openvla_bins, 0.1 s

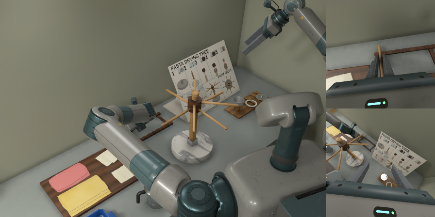R 369 -273 1559, -58 52 62, 28 -59 76, 85. L -168 110 1710, -38 36 85, 77 -40 51, 17. Base. Camera 1156, -1 -79 -61

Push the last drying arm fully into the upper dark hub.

128 128 128 128 128 128 168 128 128 128 128 128 128 0 128 128 128
